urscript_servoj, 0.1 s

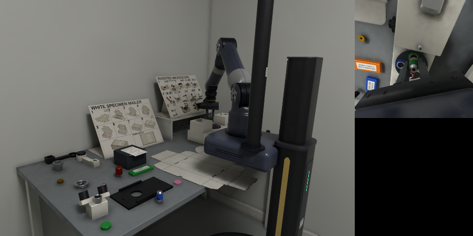R joints 39 58 71 0 52 -158, 479 -336 891, -1 0 -100, 87 49 -1, 24. Torso joints 571. Base. Camera -442 996 1265, 66 -72 -22, -74 -68 2
servoj([0.6748, 1.0059, 1.2314, -0.0032, 0.9100, -2.7589])
rq_move(200)
set_torso([0.571])
set_base([0.000, 0.000, 0.0000])

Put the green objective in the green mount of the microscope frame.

servoj([0.6745, 1.0372, 1.2276, -0.0032, 0.8796, -2.7585])
rq_move(214)
